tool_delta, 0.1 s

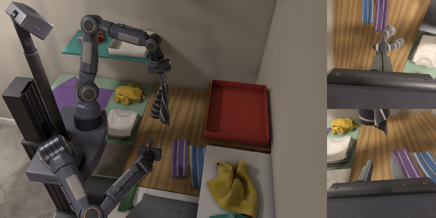R -70 1235 994, 20 45 87, 97 -1 -22, 41. L -22 1004 1221, 19 96 -18, -98 20 5, 3. Base. Camera 2154, -1 70 72, 100 2 0

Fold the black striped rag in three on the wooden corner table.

R500500500 L500500500500500500502 B500500500
